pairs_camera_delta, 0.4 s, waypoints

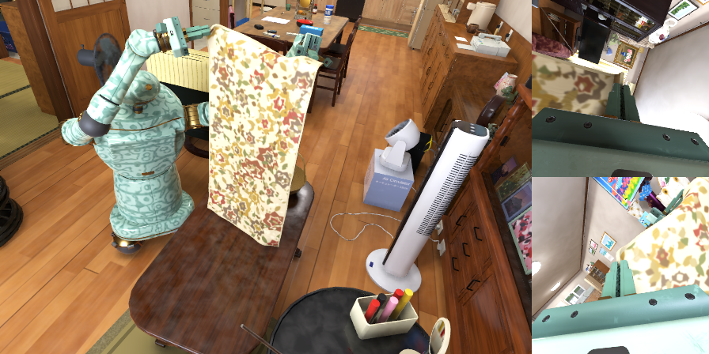R -192 -470 1024, 94 -30 16, 32 93 -16, 3. L 144 -350 955, 5 53 -85, 24 -83 -51, 4. Camera 1598, 9 -78 -62

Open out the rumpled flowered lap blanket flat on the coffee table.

R: position x=+0 y=+0 z=+0 rotation rx=+0.1 ry=-0.1 rz=-0.2 grip=-3 | L: position x=+0 y=+0 z=+0 rotation rx=-0.2 ry=-0.2 rz=+0.0 grip=-4
